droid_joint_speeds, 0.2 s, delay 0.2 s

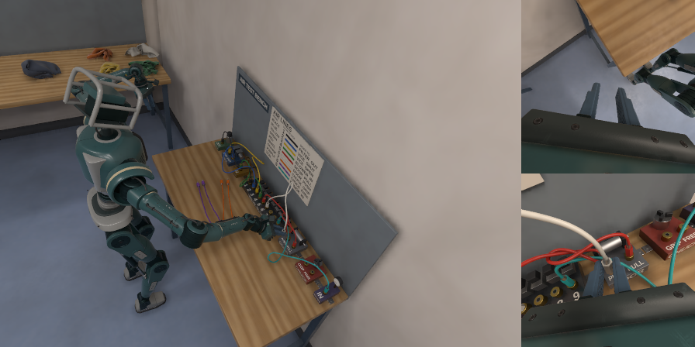R joints 80 67 -108 81 12 -29 95, 616 -523 104, 82 -29 -50, -33 -94 0, 15. L joints 108 102 -84 121 -73 97 155, 312 415 283, 19 -22 -96, -73 -68 1, 27. Torso joints 464. Base. Camera -53 -1132 1344, 44 56 -70, 85 -51 13

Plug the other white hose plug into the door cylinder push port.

[-0.02, -0.19, -0.07, -0.31, -0.04, 0.14, 0.12, 1.00, -0.01, 0.01, -0.01, 0.01, -0.01, -0.02, -0.01, 0.75, 0.006, 0.000, 0.000, 0.00]
